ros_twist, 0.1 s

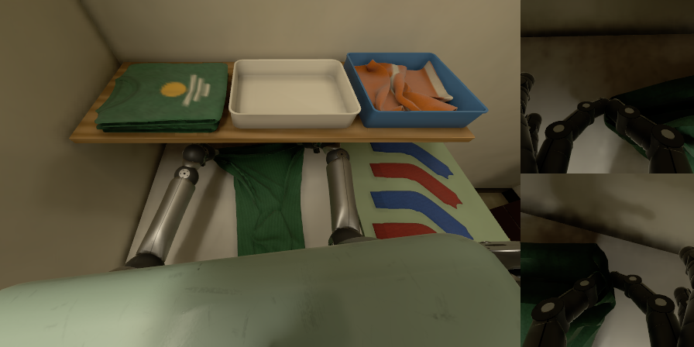R 684 -280 847, 66 7 -74, 22 -97 10, 0, tips 0 -9 146, 23 77 145, 0 7 148, -23 78 145. L 669 169 846, 67 -1 -74, -14 -98 -11, 0, tips 0 7 144, 23 -78 145, 0 -4 148, -23 -78 146. Base. Head -6 59. Camera 122 -8 1511, 51 -6 -86, -11 -99 0

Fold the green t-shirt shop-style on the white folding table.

right_twist: {linear: {x: 0.005, y: -0.005, z: -0.035}, angular: {x: 0.00, y: 0.00, z: 0.00}}
right_gripper: {position: 0.000}
right_thumb: {thumb_x: 0.000, thumb_y: 0.000, thumb_z: 0.000}
right_index: {index_x: 0.000, index_y: 0.000, index_z: 0.000}
right_middle: {middle_x: 0.000, middle_y: 0.000, middle_z: 0.000}
right_ring: {ring_x: 0.000, ring_y: 0.000, ring_z: 0.000}
left_twist: {linear: {x: 0.009, y: 0.002, z: -0.036}, angular: {x: 0.00, y: 0.00, z: 0.00}}
left_gripper: {position: 0.000}
left_thumb: {thumb_x: 0.000, thumb_y: 0.000, thumb_z: 0.000}
left_index: {index_x: 0.000, index_y: 0.000, index_z: 0.000}
left_middle: {middle_x: 0.000, middle_y: 0.000, middle_z: 0.000}
left_ring: {ring_x: 0.000, ring_y: 0.000, ring_z: 0.000}
cmd_vel: {linear: {x: 0.000, y: 0.000}, angular: {z: 0.00}}
head: {pan: 0.00, tilt: 0.00}
